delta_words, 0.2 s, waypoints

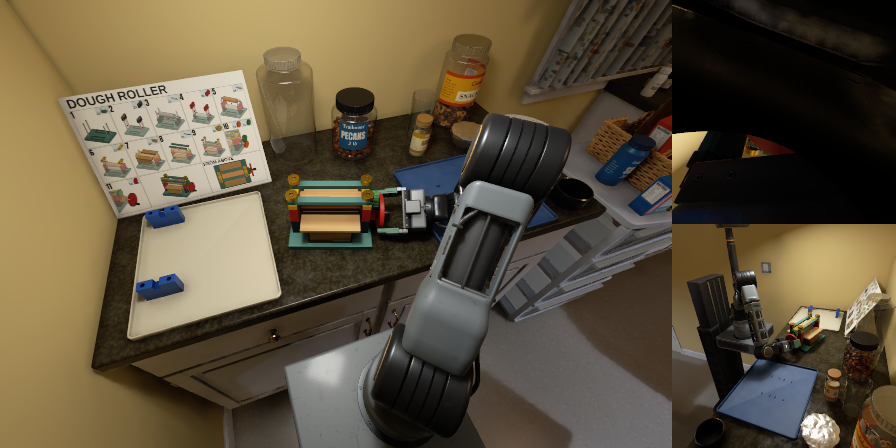R 117 553 483, -97 23 13, 0 48 -88, 87. Base. Camera 602, 0 78 63, 100 0 0

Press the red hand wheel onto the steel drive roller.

R left 3 tipaway 0 close 10 B500500500
